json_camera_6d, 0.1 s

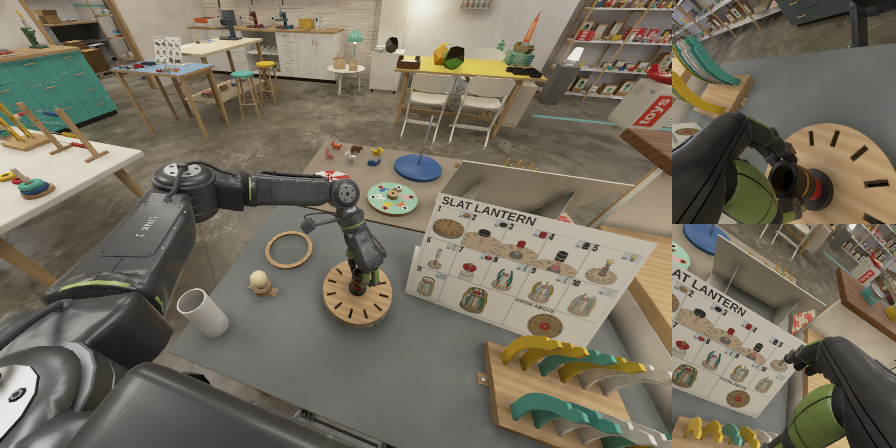R 423 58 251, 1 69 72, 53 -62 59, 96, tips 15 -12 123, 21 106 124, 4 106 125, -13 107 122, -28 104 102. L 62 135 578, 1 69 73, -56 -60 57, 30, tips 15 -20 124, 24 -64 126, 6 -65 125, -10 -43 55, -22 -42 51. Base. Head 17 46. Camera 1416, 0 -70 -72
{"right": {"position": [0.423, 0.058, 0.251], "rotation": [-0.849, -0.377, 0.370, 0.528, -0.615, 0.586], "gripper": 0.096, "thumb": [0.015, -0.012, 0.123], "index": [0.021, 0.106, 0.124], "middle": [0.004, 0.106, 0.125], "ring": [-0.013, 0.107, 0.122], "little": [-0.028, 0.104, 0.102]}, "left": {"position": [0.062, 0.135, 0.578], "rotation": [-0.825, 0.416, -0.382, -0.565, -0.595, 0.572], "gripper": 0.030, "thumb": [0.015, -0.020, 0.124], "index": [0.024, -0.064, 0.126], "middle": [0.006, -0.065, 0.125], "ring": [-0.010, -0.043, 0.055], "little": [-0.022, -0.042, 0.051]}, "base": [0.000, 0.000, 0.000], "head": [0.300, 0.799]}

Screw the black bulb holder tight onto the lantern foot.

{"right": {"position": [0.423, 0.058, 0.251], "rotation": [-0.849, -0.377, 0.370, 0.528, -0.615, 0.586], "gripper": 0.096, "thumb": [0.015, -0.012, 0.123], "index": [0.021, 0.106, 0.124], "middle": [0.004, 0.106, 0.125], "ring": [-0.013, 0.107, 0.122], "little": [-0.028, 0.104, 0.102]}, "left": {"position": [0.061, 0.135, 0.579], "rotation": [-0.994, 0.085, -0.068, -0.109, -0.725, 0.681], "gripper": 0.015, "thumb": [0.015, -0.049, 0.115], "index": [0.022, -0.048, 0.120], "middle": [0.006, -0.052, 0.120], "ring": [-0.010, -0.044, 0.055], "little": [-0.021, -0.041, 0.051]}, "base": [0.000, 0.000, 0.000], "head": [0.298, 0.799]}
